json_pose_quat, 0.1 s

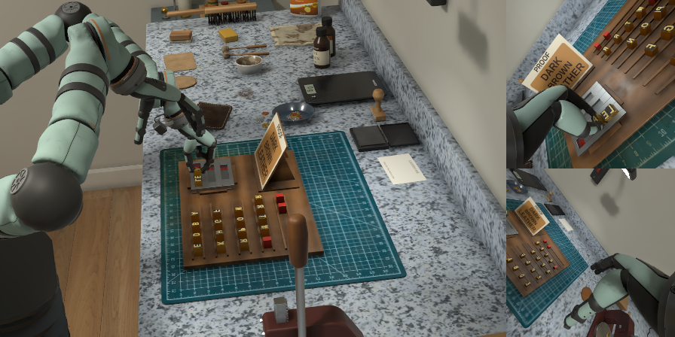R 419 -206 326, 0 0 -100, 100 0 0, 81, tips 13 -10 103, 18 89 104, 3 90 105. L 520 145 53, -20 4 -98, -97 16 20, 4, tips 13 -27 104, 13 -50 105, 5 -37 53. Base. Camera 260 -1457 952, 20 85 -49, 96 -27 -6
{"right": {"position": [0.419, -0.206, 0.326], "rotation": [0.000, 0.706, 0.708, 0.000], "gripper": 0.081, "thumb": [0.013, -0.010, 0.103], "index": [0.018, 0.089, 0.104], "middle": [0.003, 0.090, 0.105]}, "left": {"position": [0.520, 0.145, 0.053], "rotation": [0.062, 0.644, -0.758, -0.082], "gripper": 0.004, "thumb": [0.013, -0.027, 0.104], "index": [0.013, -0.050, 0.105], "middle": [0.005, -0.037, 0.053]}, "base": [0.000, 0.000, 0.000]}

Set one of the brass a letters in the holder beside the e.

{"left": {"position": [0.521, 0.144, 0.049], "rotation": [0.062, 0.645, -0.757, -0.082], "gripper": 0.000, "thumb": [0.015, -0.040, 0.099], "index": [0.015, -0.038, 0.100], "middle": [0.005, -0.037, 0.054]}}
